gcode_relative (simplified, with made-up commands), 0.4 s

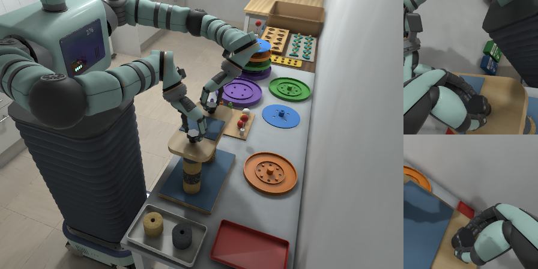R 480 -103 268, -1 0 -100, 95 -32 -1, 30, tips 13 20 104, 18 62 105, 3 61 105. L 490 46 269, 0 1 -100, 58 81 1, 28, tips 11 -18 104, 18 -59 105, 3 -58 104. Base. Camera 672 -655 787, -21 71 -67, 95 32 4

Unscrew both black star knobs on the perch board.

T1 G91 G1 X-0.4 Y-0.1 Z0.1 A0.1 B0.1 C50.9 S12.1
T1 M100 (thumb) 1.5 13.2 -9.6
T1 M100 (index) 0.1 -10.1 -5.8
T1 M100 (middle) 0.2 -4.8 -2.6
T2 G91 G1 X-0.1 Y0.0 Z0.7 A0.4 B-0.2 C51.1 S13.1
T2 M100 (thumb) 0.1 1.4 1.7
T2 M100 (index) 0.2 0.5 0.8
T2 M100 (middle) -0.1 1.3 0.6
